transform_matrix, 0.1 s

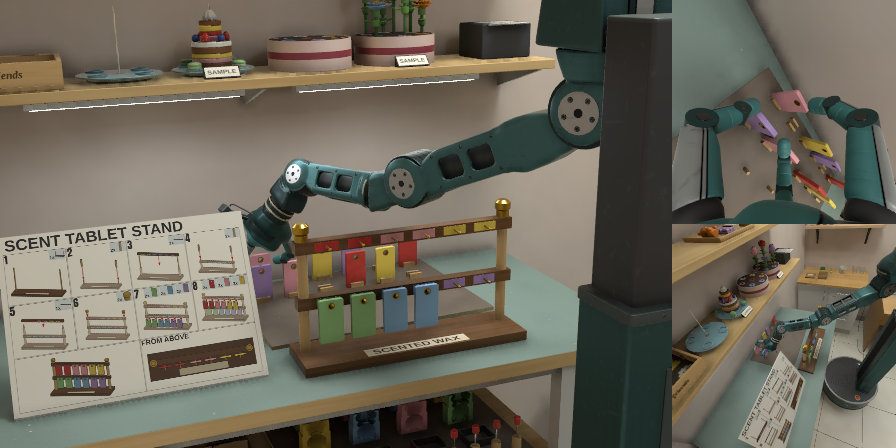R 715 355 117, 72 2 -69, 37 -85 37, 63, tips 0 -40 152, 35 20 152, -34 20 152. Base. Camera -939 743 667, 91 -31 -28, -33 -94 -3
matrix: 0.582 0.371 0.723 0.715 0.521 -0.853 0.019 0.355 0.624 0.366 -0.690 0.117; gripper: 0.063; thumb: 0.000 -0.040 0.152; index: 0.035 0.020 0.152; middle: -0.034 0.020 0.152
base: 0.000 0.000 0.000

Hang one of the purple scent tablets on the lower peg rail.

matrix: 0.550 0.362 0.753 0.715 0.526 -0.850 0.025 0.355 0.649 0.382 -0.658 0.097; index: 0.036 0.021 0.152; middle: -0.034 0.019 0.152
